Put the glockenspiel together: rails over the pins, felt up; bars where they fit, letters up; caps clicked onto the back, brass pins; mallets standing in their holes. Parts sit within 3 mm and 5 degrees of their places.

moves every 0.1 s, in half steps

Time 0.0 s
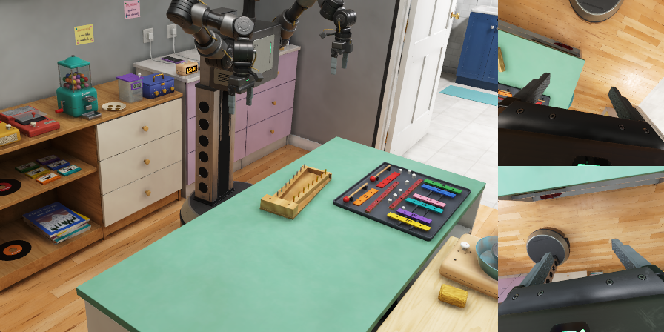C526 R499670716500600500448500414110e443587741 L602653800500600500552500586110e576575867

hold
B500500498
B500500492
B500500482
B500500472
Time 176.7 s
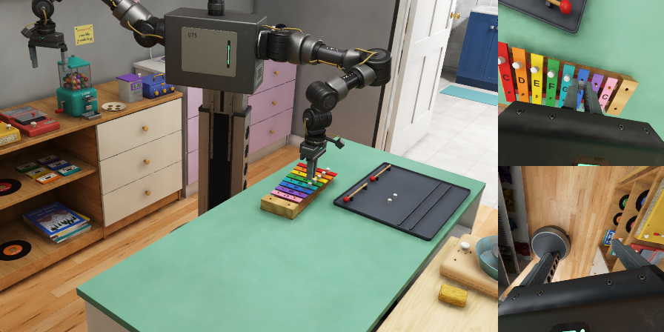C526 R326641714500600500403500523110e333556775 L561707652500600500449500414013e610614679

L471544505
L491534501
L500520500
L501510502
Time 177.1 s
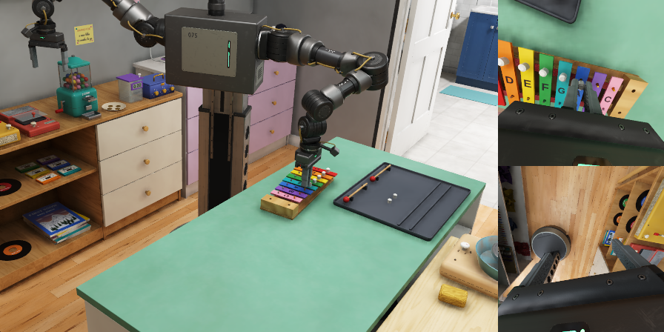C526 R327640714500600500403500523110e333556775 L559713652500600500449500414013e607617675

hold
hold
hold
L502500499
hold
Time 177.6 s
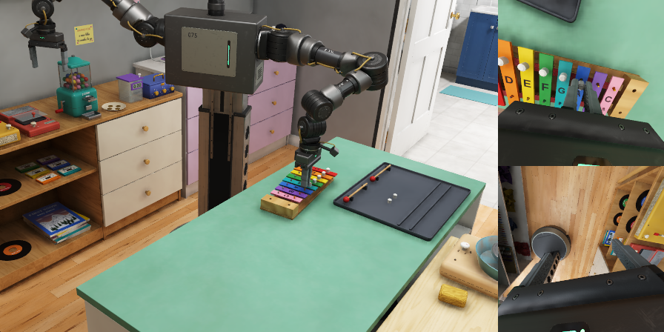C526 R327641714500600500403500523110e333556775 L559713652500600500449500414013e607617675

hold
hold
L499502498
L499504498
L500508500
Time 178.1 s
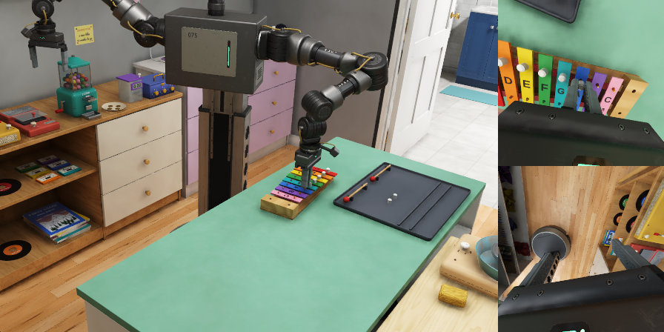C526 R327641714500600500403500523110e333556775 L559714652500600500449500414013e607617675

L500508500
L500510500
L500512500
L501514502
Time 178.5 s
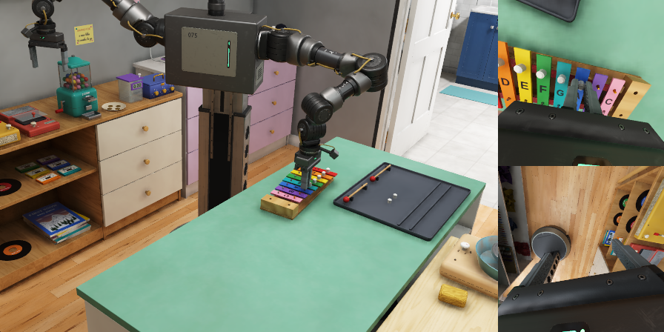C526 R327640714500600500403500523110e333556775 L559716652500600500449500414013e607618675

L502516499
L502516499
L502516499
hold
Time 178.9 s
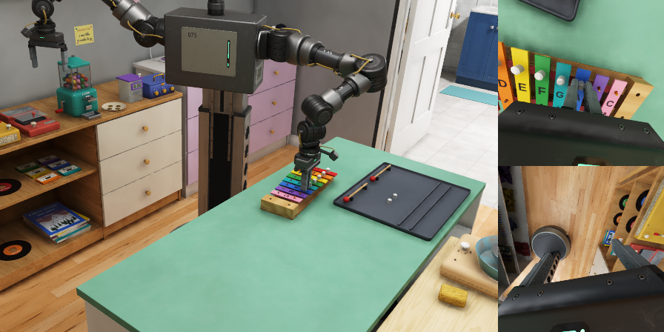C526 R326641715500600500403500523110e333556775 L559717652500600500449500414013e606619675

L502512499
L502504499
L502496499
L502492499
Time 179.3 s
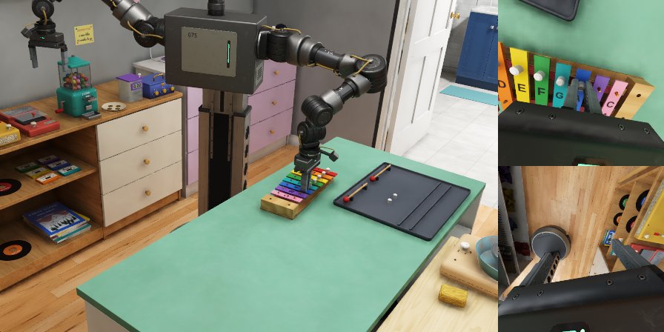C526 R327641714500600500403500523110e333556775 L559718652500600500449500414013e606619675

L502490499
hold
L497490499
hold
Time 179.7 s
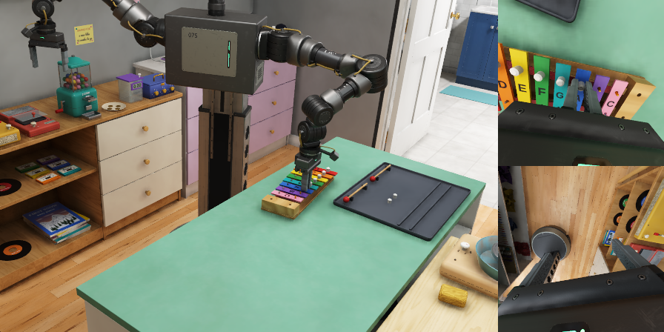C526 R327640714500600500403500523110e333556775 L559717652500600500449500414013e607619675

hold
hold
L500496500
hold
L500496500500500500510
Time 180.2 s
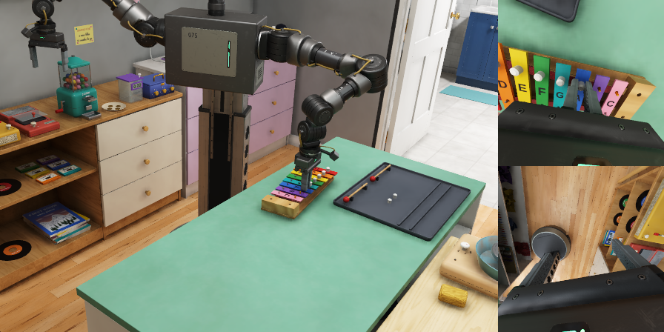C526 R327640714500600500403500523110e333556775 L559717652500600500449500414013e607619675

hold
hold
hold
hold
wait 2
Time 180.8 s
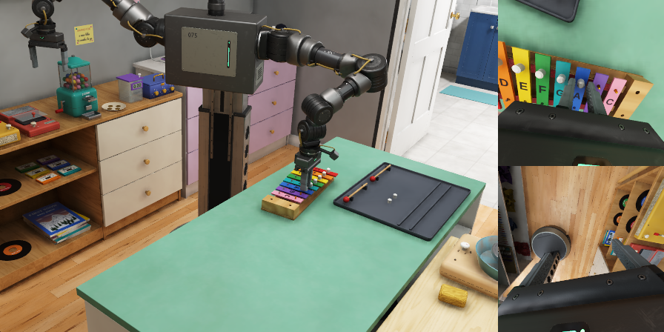C526 R327641714500600500403500523110e333556775 L559716651500600500449500414023e607618675

hold
L499500503
hold
L501500502
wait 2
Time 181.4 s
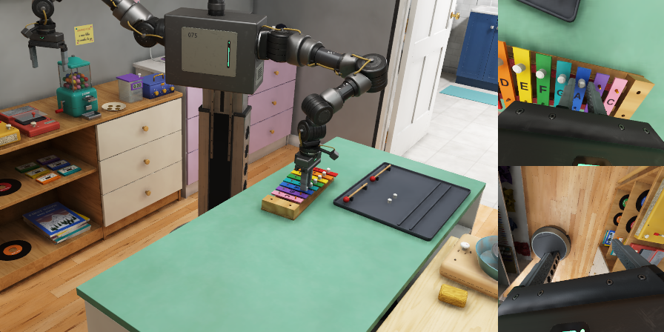C526 R327640714500600500403500523110e333556775 L559716652500600501449500414023e607618675

hold
L500486500
L501468502500500500506
L507446500
L515434503
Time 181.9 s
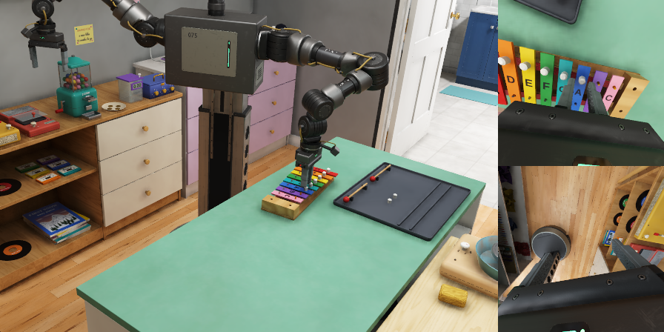C526 R327641714500600500403500523110e333556775 L559711652500600500449500414029e608616677

L528440505
L536454507
L535472505
L525482504
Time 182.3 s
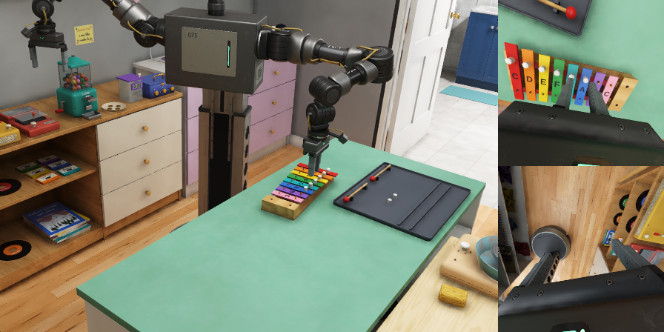C526 R327640714500600500403500523110e333556775 L565701653500600500449500414029e613613683

L514492501
hold
hold
hold
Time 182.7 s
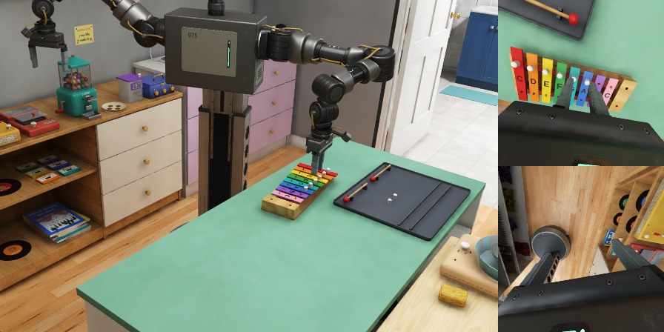C526 R327641714500600500403500523110e333556775 L567700653500600501449500414029e614613685

hold
R500498500
R500494500 Le502492499
R500488500
R500482500e500482500 L500500500e498484497
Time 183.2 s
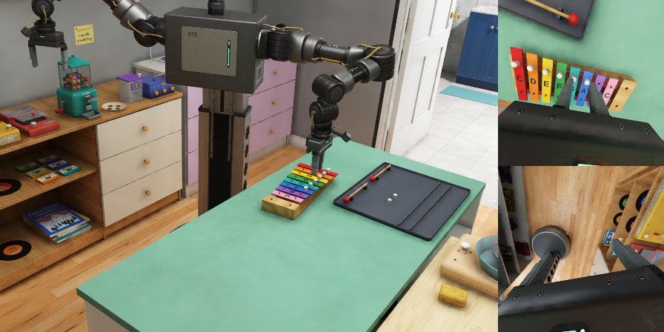C526 R327639714500600500403500523110e333555775 L567700653500600500449500414029e614612684

R500478500e498478501 Le497484495
R500470500e497470499 Le496478493
R500468500e498466501 Le496478493
R500462500e500460500 L500502500e495474491
